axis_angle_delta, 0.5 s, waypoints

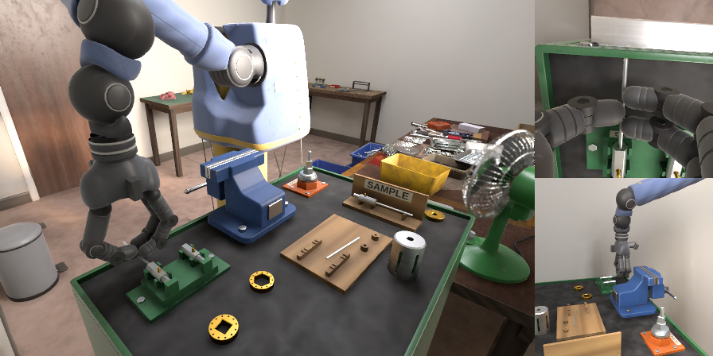R 486 -843 36, 1 0 -100, -1 100 0, 0, tips 0 -11 158, 15 8 160, -15 8 159. Base. Camera 919 -1001 369, -60 68 -42, 75 67 1

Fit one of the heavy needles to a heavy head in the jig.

position: 1.0 0.0 0.0; thumb: 0.0 0.1 -0.1; index: 0.0 -0.2 -0.2; middle: 0.0 -0.2 -0.1
base: 0.0 0.0 0.0
